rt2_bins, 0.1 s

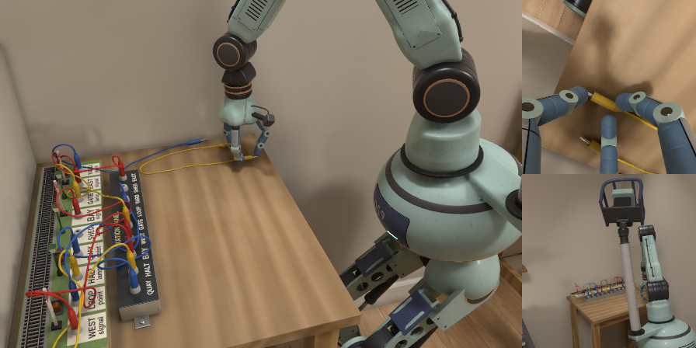R 315 -207 23, -4 0 -100, 100 -1 -4, 29, tips 0 -34 146, 15 8 147, -15 9 147. Base. Camera 557 744 612, -24 -80 -55, -96 29 0

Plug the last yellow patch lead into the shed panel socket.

0 128 128 126 128 128 128 203 128 128 128 128 128 128 128 128 128 128 128 128
